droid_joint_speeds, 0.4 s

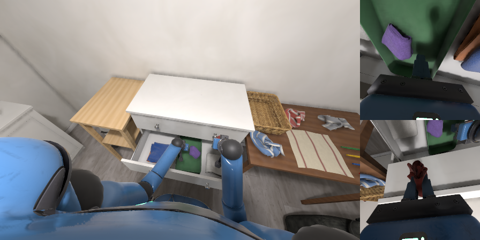R joints -19 -3 140 -11 -104 13, 455 -132 362, 57 0 -82, 0 100 0, 16. L joints -18 4 81 4 -64 15, 516 60 78, 34 -17 -93, 5 98 -17, 0. Torso joints 602. Base. Head 11 52. Camera 104 15 959, 61 12 -78, 20 -98 0

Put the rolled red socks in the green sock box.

[0.00, 0.00, 0.00, 0.00, 0.00, 0.00, 0.90, 0.02, -0.17, 0.37, -0.02, -0.12, -0.01, 1.00, 0.000, 0.000, 0.000, 0.000, 0.00, 0.00]
